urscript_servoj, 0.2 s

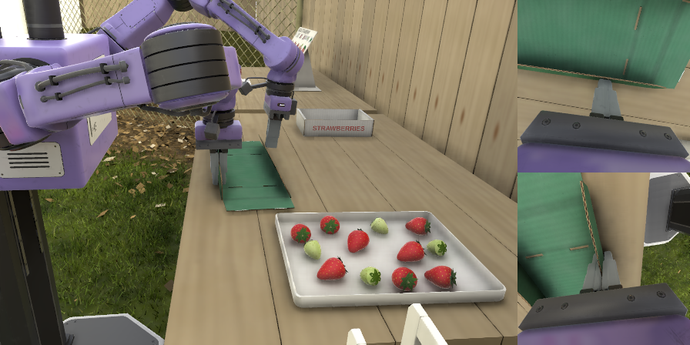R joints 109 30 74 120 -52 -92 23, 372 -40 14, 0 0 -100, -100 -1 0, 5. L joints 135 11 35 90 -11 -76 60, 509 102 46, -10 0 -99, 0 100 1, 0. Torso joints 601. Camera 341 -865 364, 13 92 -38, 99 -13 3
servoj([1.8945, 0.5187, 1.2964, 2.0944, -0.9059, -1.5975, 0.4041]) # right
rq_move(240) # right
servoj([2.3485, 0.1890, 0.6125, 1.5651, -0.1981, -1.3285, 1.0548]) # left
rq_move(255) # left
set_torso([0.601])

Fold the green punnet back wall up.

servoj([1.8915, 0.5194, 1.2928, 2.0894, -0.9131, -1.5922, 0.4108]) # right
rq_move(255) # right
servoj([2.4205, 0.2114, 0.5927, 1.7432, -0.3437, -1.1274, 1.0813]) # left
set_torso([0.599])
